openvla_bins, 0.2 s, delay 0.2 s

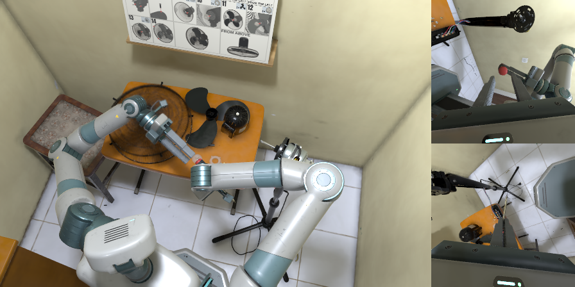R 17 151 1390, 21 20 96, -75 67 2, 4. L -97 47 1385, 73 68 2, 39 -39 -84, 46. Base. Camera 2259, -3 -44 -90

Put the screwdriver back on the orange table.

136 120 152 150 126 196 0 128 128 128 128 128 128 92 128 128 128
